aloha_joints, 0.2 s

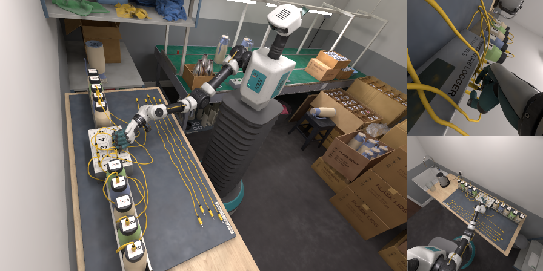R joints 45 2 54 36 -28 -118, 786 -236 122, 88 -39 -26, 39 92 -4, 10, tips 18 29 106, 18 64 108, 7 44 69, -10 42 61, -22 40 56. Torso joints 427. Base. Camera 1065 404 870, -62 -39 -68, -68 70 21
[0.794, 0.043, 0.948, 0.637, -0.486, -2.054, 0.10, 0.018, 0.029, 0.106, 0.018, 0.064, 0.108, 0.007, 0.044, 0.069, -0.010, 0.042, 0.061, -0.022, 0.040, 0.056, 0.427, 0.000, 0.000, 0.000]

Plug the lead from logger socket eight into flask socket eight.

[0.793, 0.043, 0.948, 0.636, -0.486, -2.053, 0.10, 0.018, 0.029, 0.106, 0.017, 0.064, 0.108, 0.007, 0.044, 0.073, -0.010, 0.041, 0.066, -0.022, 0.040, 0.058, 0.427, 0.000, 0.000, 0.000]
